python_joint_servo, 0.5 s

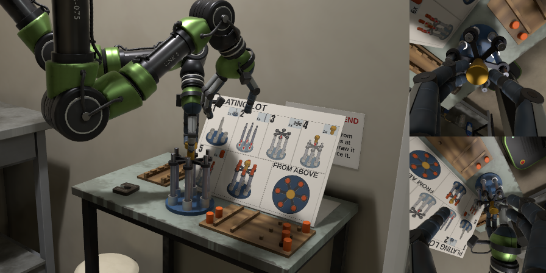R joints 19 -9 134 2 -82 -160, 443 -302 1139, 15 22 -96, -85 53 -1, 85, tips 0 -51 146, 12 51 147, -12 51 146. L joints -39 29 66 38 -101 84, 471 -168 1021, 2 4 -100, -77 -64 -4, 29, tips 0 25 145, 12 -22 147, -12 -22 147. Torso joints 822. Camera -467 -916 1389, 77 58 -28, 61 -80 3
right.servo_j([0.326, -0.150, 2.339, 0.043, -1.438, -2.798])
right.gripper.move(0.085)
right.move_thumb(0.000, -0.051, 0.146)
right.move_index(0.012, 0.051, 0.147)
right.move_middle(-0.012, 0.051, 0.146)
left.servo_j([-0.674, 0.508, 1.153, 0.656, -1.770, 1.475])
left.gripper.move(0.029)
left.move_thumb(0.000, 0.025, 0.145)
left.move_index(0.012, -0.022, 0.147)
left.move_middle(-0.012, -0.022, 0.147)
torso.move(0.822)

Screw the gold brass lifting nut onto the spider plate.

right.servo_j([0.326, -0.148, 2.337, 0.044, -1.438, -2.798])
right.move_thumb(0.000, -0.052, 0.146)
right.move_index(0.012, 0.052, 0.147)
left.servo_j([-0.735, 0.304, 1.463, 0.264, -1.149, 2.727])
left.gripper.move(0.030)
left.move_thumb(0.000, 0.026, 0.145)
left.move_index(0.012, -0.021, 0.147)
